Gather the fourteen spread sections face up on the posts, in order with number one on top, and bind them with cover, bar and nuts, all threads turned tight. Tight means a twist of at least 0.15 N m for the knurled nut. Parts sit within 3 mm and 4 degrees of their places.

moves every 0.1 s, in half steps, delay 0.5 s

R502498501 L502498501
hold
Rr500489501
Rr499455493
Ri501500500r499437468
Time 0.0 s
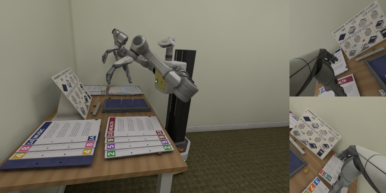C518 R424528574500600500406500465104t509490633i525612635m507613635r489613631e434508663 L464542452500600500594500535104t509510633i525388635m507387635r489387631e553543429

Rr500449443
Rr500478451
hold
Rr501500493
Rr501500498
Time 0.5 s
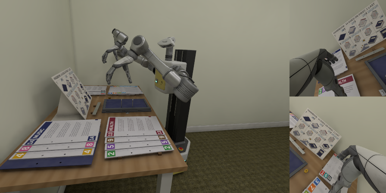C518 R424528574500600500406500465104t509490633i525612635m507613635r488579629e434508663 L464542451500600500594500535104t509510633i525388635m507387635r489387631e553543429

Lt501495501i500497499m500499500
Lt504473505i501484493m500490499r500496499
Lt511435500i503469481m499475495r498487496
Lt517408479i503465474m499463487r495468484
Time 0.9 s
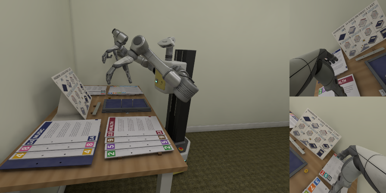C518 R424528574500600500406500465104t509490633i526612635m507613635r488543573e434508663 L464542451500600500594500535104t509510633i525388635m507387635r489387631e553543429

Lt517417465i503475479m498462478r494469482
Lt511451470i501488488m499479486r495474480
Li501495494m499490491r497490491
Lt502494493i498503502m500498498r499497497
Lt499505499i492527521m499525516r500513511
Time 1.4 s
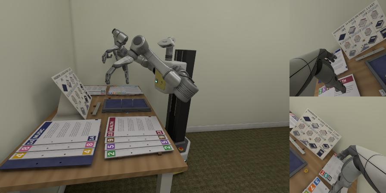C518 R424528574500600500406500465104t509490633i526612635m507613635r489543571e434508663 L464542451500600500594500535091t513480638i526371627m506375634r488381630e553543429

Lt497522498i490562531m499577519r503558522
Lt494543490i493586521m501605482r506599495
Lt494547484i498570505m503580452r507589452
Lt497530483i501539497r506545447
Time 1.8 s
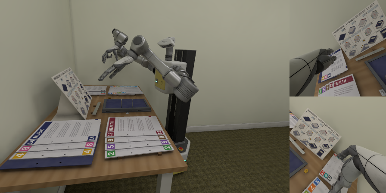C518 R424528574500600500406500465104t509490633i526612635m507613635r489543571e434508663 L464542451500600500594500535040t529399605i529348608m505339615r482346608e553543429

Lt499512490i501513498r502509471
Lt499505497i500505499m500501496r500502492
Li500505499m500501497r500500495
R502496504 L502494504
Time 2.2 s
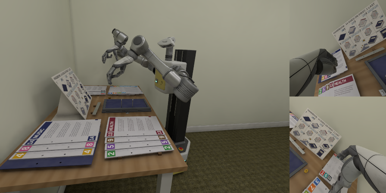C518 R424528574500600500406500465104t509490633i526612635m507613635r489543571e434508663 L464542451500600500594500535000t526421604i517406638m504420629r484412628e553543429

R502488504e500492500 L502486504m500501497e497490500
R500476503e498478499 L502474501m500499496e497478500
R502464501e498466499 L502464501m500499497e497466500
R503456502e500460497 L503456502e494460501
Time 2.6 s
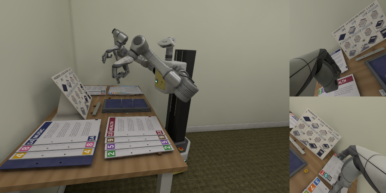C518 R424528574500600500406500465104t509490633i526612635m507613635r489543571e434508663 L464542451500600500594500535000t523451587i518444636m507453586r489458575e553543429

R503446502e500458497 L503446502e492456501
R502450501e500458497 L500448503e492458501
R502458501e498462499 L500458503e494462501
R500460503e498464499 L502460501e497462500
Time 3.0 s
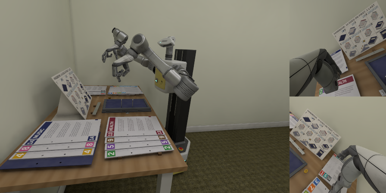C518 R424525574500600500406500465104t509490633i526612635m507613635r489543571e435505663 L464539452500600500594500535000t522452587i519449634m506454582r489457572e553541429

R500460503e498464499 L502460501e497462500
R502460504e498464499 L503458502e497462500
R503458502e498462499 L503458502e496462502
R502456501e498460499 L500456503e494460501
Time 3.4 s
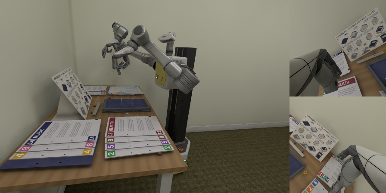C518 R424516574500600500406500465104t509490633i526612635m507613635r489543571e435495663 L464530452500600500594500535000t522452587i519449634m506453580r489457572e552531429

R502456501e498460499 L500456503e494460501
R500458503e498460499 L503456502e497460500
R502456504e498460499 L503456502e497458500
R503458502e498460499 L502458501e497460500
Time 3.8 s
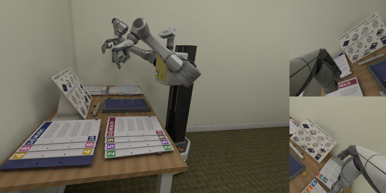C518 R424506574500600500406500465104t509490633i526612635m507613635r489543571e435487663 L464521452500600500594500535000t522452587i519449634m506453580r489457572e552522429

R503456502e498460499 L502456501e494460501
R500456503e498460499 L502454504e494460501
R500456503e498458499 L502454504e497458500
R503462502e500460500 L502460501e500460500
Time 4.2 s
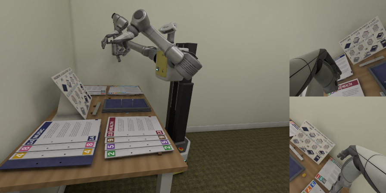C518 R424498574500600500406500465104t509490633i526612635m507613635r489543571e435478663 L464512452500600500594500535000t522452587i519449634m506453580r489457572e552513429

R503470502e499468502 L502470501e500468500
R502480501e497482500 L503480502e497482500
hold
L500498503
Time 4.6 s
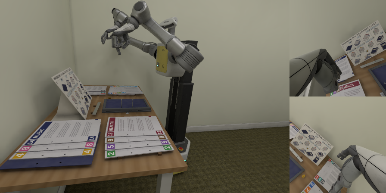C518 R424487574500600500406500465104t509490633i526612635m507613635r489543571e435468663 L464502452500600500594500535000t522452587i519449634m506453580r489457572e552504429

hold
hold
hold
R507510501497508498500t501504501i500497501m500498500e502494501 L502522507500506503500e525496497
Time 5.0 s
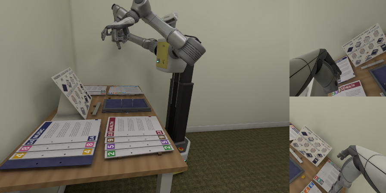C518 R424481574500600500406500465104t509490633i526612635m507613635r489543571e435461663 L464496452500600500594500535000t522452587i519449634m506453580r489457572e553497429

R511526499495518494500t501508501i500494501m500494500e504488501 L503554512501510506500e545508497
R516538495495526491500t502510500i500491500m500491500e504486498 L505580516499514507500e547538501
R518546494493530489500t502510500i500490499m500490500e501492493 L502594520501518508500
R516550492493530487500t502509500i500491499m500490500e494504488 L500600520501520508500
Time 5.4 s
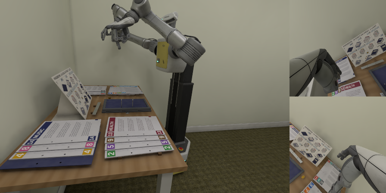C518 R424481574500600500406500465104t509490633i526612635m507613635r489543571e434461663 L464496452500600500594500535000t522452587i519449634m506453580r489457572e553497429

R516552492493532487500t502510500i500491500m500489500e489512484 L501602521501520508500
R518552494493532487500t502510500i500490500m500489500e494502485 L503602522501520508500
R519550495491532488500t502511500i500490500m500489500e495502486 L503602522501520511500
R521548496491532488500t502510500i500490500m500490500e491514483 L503600522501520511500
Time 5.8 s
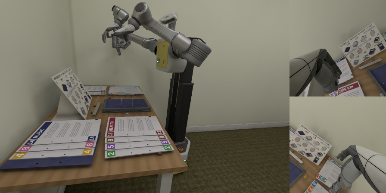C518 R426486573504600497403503476092t510498634i526605636m506607635r489543571e435458663 L464506454497600500596503529000t522452587i519449634m506453580r489457572e561500429

R521550493493532487500t502509500i500490500m500490500e486524479 L503600522501520508500
R518552494493532487500t501509500i500489500m500489500 L501602521501518508500
R518552494493532487500t501509500i500489500m500489500 L499602524500518510500
R519552495493532487500t501508500i500495500m500495500 L498594539500522510500
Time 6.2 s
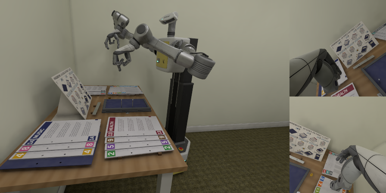C518 R429497571511599490401511497069t512509634i526594635m506595635r489543571e434459661 L463526457492600502598508516000t522452587i519449634m506453580r489457572e570515431

R521550496491532488500t500502500i500495500m500495500 L497582556501524511500
R521550496491532488500t500503500 L494556576501522511500
R519552495493532487500t500503499m500498499 L492532595501522511500
R519552495493532487500t501513497i499494499m500494498r500500497 L488512603500522510500
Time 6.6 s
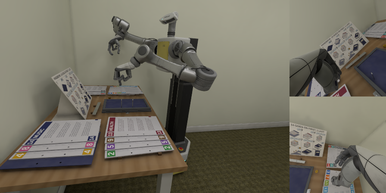C518 R434509568518596479405522523040t514523634i526579635m506579635r489543571e432463657 L463551462485599505599515499000t522452587i519449634m506453580r489457572e578531437

R519552495493532487500t500501500i500499500m501500500r501500500 L487502604501520508500
R521552493493532487500t500503500i500497500m500498500r500501500 L489498605501520508500
R521552493491532488500t499495502i500503501m500502501r500500502 L491498597503520510500
R521550493491532488500i500502500 L499506550503524510500
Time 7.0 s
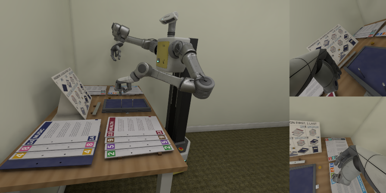C518 R438521566520593468416533544026t515529634i526571635m506571635r489543571e429470654 L462569474478597508596523483000t522452587i519449634m506453580r489457572e580544444

R523550493493532487500 L510514497501526511500
R522550492493532487500 L515514461503520510500e535450464
R522552492491532488500t500499500 L515510451502512507500
R521552493491532488500 L509504469500506503500
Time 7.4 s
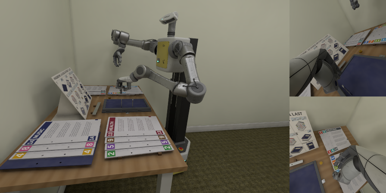C518 R442533563520589458433544560018t516535633i525568635m507569635r490544571e427479650 L459571496473595512590530468000t522452587i519449634m506453580r489457572e573554450

R522552494493532487500 L503500490
R522550494493532487500
R519548495491530488500
R516540495495524491500
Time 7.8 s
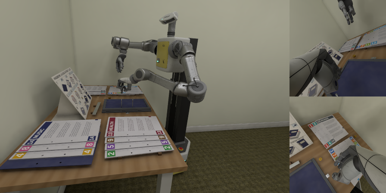C518 R446544561517584449454553571022t515532634i525570635m507570635r489543572e427489649 L459574500469593518581536454000t522452587i519449634m506453580r489457572e576549447

R514528498495518494500
R507514501
R503502502498502499500
hold
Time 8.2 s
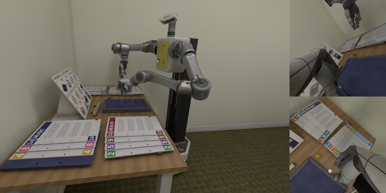C518 R450556559511579440478560577023t515531634i525570635m507570635r489543572e427500648 L460574495468593519579538452000t522452587i519449634m506453580r489457572e578545444

R502498501
hold
hold
L502496504
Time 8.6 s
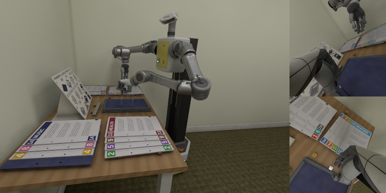C518 R453562557506577436492564576023t515531634i525570635m507570635r489543572e428506648 L460574495468593519579537452000t522452587i519449634m506453580r489457572e578545445

R502498504
hold
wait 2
R489500514
R480500522502498501500
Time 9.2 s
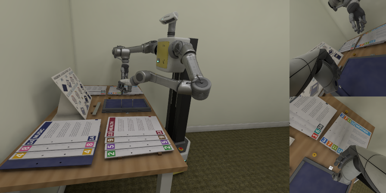C518 R453562557506577436492564576023t515531634i525570635m507570635r489543572e428506648 L460574495468593519579537452000t522452587i519449634m506453580r489457572e578545444

R485500519
R495500509500498500500
hold
hold
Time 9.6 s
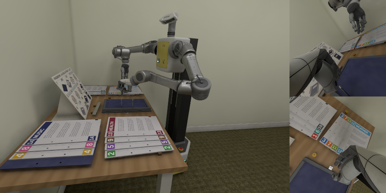C518 R453562558506577436492564576023t515531634i525570635m507570635r489543572e428506648 L460574495468593519579537452000t522452587i519449634m506453580r489457572e578545445

hold
B501504501
B503510503
B506518505
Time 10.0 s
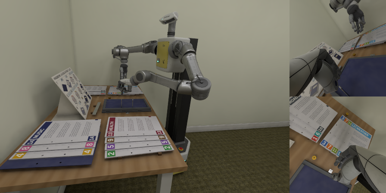C518 R450562561507577437491564576023t515531634i525570635m507570635r489543572e429505652 L460574496468593519579537452000t522452587i519449634m506453580r489457572e578545445

L502500497 B509525507
B511532509
B513539511
B514545513
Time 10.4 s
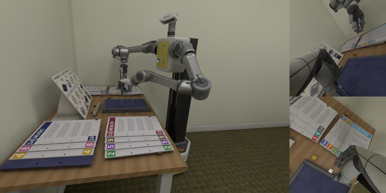C518 R450562560507577436491564576023t515531634i525570635m507570635r489543572e429505652 L461574495468593519579537452000t522452587i519449634m506453580r489457572e579545444

B516550515
B517555516
B519559517
B520562518
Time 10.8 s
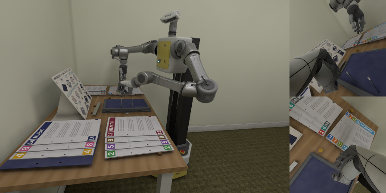C518 R451563544509577437489564576023t515531634i525570635m507570635r489543572e428505638 L463574479468593518581537454000t522452587i519449634m506453580r489457572e582545433

R503498500 B521565519
B521566519
B521567519
B521567519
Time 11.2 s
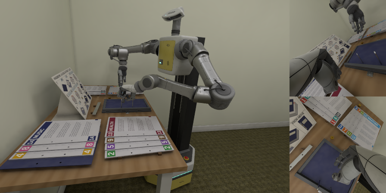C518 R455562515512577437486564576023t515531634i525570635m507570635r489543572e427505609 L470574451467593517583537458000t522452587i519449634m506453580r489457572e590545412

B521567520
B521565519
B520562518
B519559517
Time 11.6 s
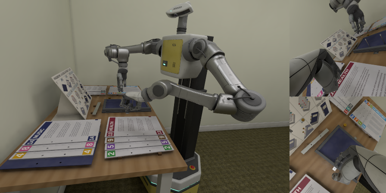C518 R461562479515577438481564575023t515531634i525570635m507570635r489543572e428505572 L480574416466593515585537463000t522452587i519449634m506453580r489457572e602545384

B517554516
B516549514
B514544513
B513539511
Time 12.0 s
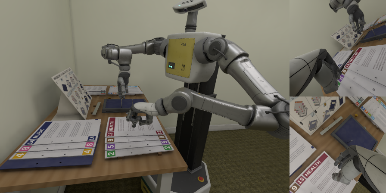C518 R470562443519577439477564574023t515531634i525570635m507570635r489543572e431505533 L492574381465593513587537468000t522452587i519449634m506453580r489457572e616545356

B511532509
B508525507
B505517505
B503510503
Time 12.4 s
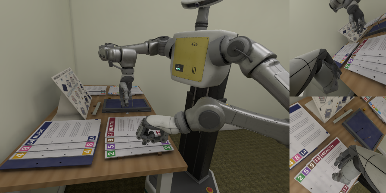C518 R477562417521577440474564573023t515531634i525570635m507570635r489543572e435505502 L502574356464593512588538471000t522452587i519449634m506453580r489457572e628545334

hold
hold
hold
hold
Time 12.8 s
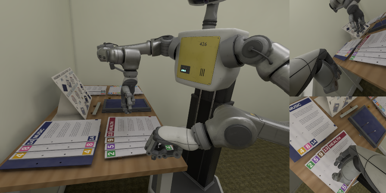C518 R483563398523577441472564572023t515531634i525570635m507570635r489543572e439505483 L510574338464593511589538474000t522452587i519449634m506453580r489457572e636545320

hold
R480504512498504499500
R455508528498510499500 L500498503
R437510542498514499500
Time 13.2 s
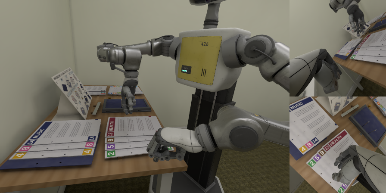C518 R484562397524577441471564571023t515531634i525570635m507570635r489543572e439505480 L511574337464593510589537474000t522452587i519449634m506453580r489457572e638545318

R426512549496516499500
R421514553496516499500
R420514554496516499500
R421514553496516499500
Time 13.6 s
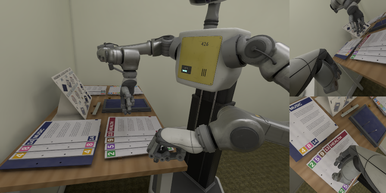C518 R481563398523577440473564572023t515531634i525570635m507570635r489543572e439505482 L511574336464593510589538474000t522452587i519449634m506453580r489457572e638545318

R419516551497516500500
R421516553497514500500
R421518553497514500500
R422520551497516500500
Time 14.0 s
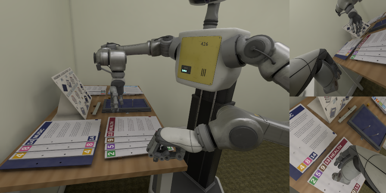C518 R464566408516575436482566573023t515531634i525570635m507570635r489543572e440504499 L511574337464593510589537474000t522452587i519449634m506453580r489457572e638545318

R422522551497516500500
R423528549497514500500
R426534546497512500500
R434542542497512500500
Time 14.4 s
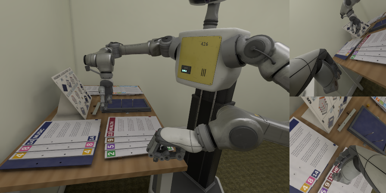C518 R446570420509573433491568573023t515531634i525570635m507570635r489543572e443502516 L511574337464593510589537474000t522452587i519449634m506453580r489457572e638545318

R445550538499510502500
R462550526499508502500
R479544514
R495526506
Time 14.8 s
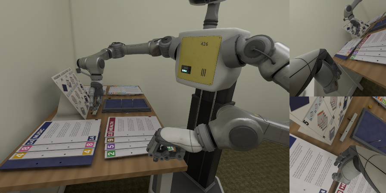C518 R428576430503572431499569572023t515531634i525570635m507570635r489543572e447502526 L511574337464593510589537474000t522452587i519449634m506453580r489457572e638545318

hold
hold
hold
hold
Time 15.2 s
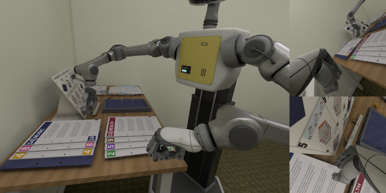C518 R417586437498571430504570571023t515531634i525570635m507570635r489543572e449506529 L511574337464593510589537474000t522452587i519449634m506453580r489457572e638545318

hold
hold
hold
hold
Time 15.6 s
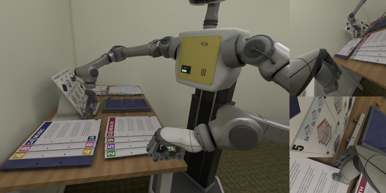C518 R417589438498571430504570571023t515531634i525570635m507570635r489543572e449507529 L511574337464593510589537474000t522452587i519449634m506453580r489457572e638545318

R501498498
R502498497
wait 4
Re509536502
Re518564506
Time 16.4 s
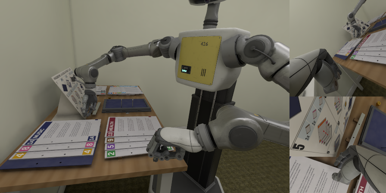C518 R417589437498571430504570571023t515531634i525570635m507570635r489543572e449508528 L511574337464593510589537474000t522452587i519449634m506453580r489457572e638545318

Re522572504
Re523572500
Re525574494
Re527576491
R503498500e529578485
Re531580476
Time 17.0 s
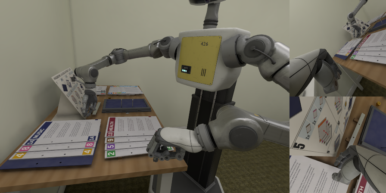C518 R417588437498571430504570571023t515531634i525570635m507570635r489543572e451514529 L511574337464593510589537474000t522452587i519449634m506453580r489457572e638545318

Re532576472
Re534576466
Re531566463
hold
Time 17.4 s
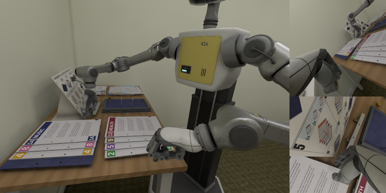C518 R417588437498571430504570571023t515531634i525570635m507570635r489543572e456529529 L511574337464593510589537474000t522452587i519449634m506453580r489457572e638545318

Re505514487
hold
hold
R503516500
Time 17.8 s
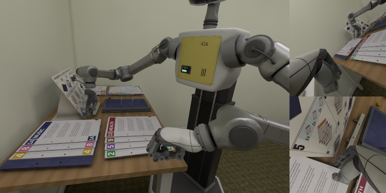C518 R417588437498571429504571571023t515531634i525570635m507570635r489543572e464546525 L511574337464593510589537474000t522452587i519449634m506453580r489457572e638545318

R506534499
R507540498
R508536493
R508522483
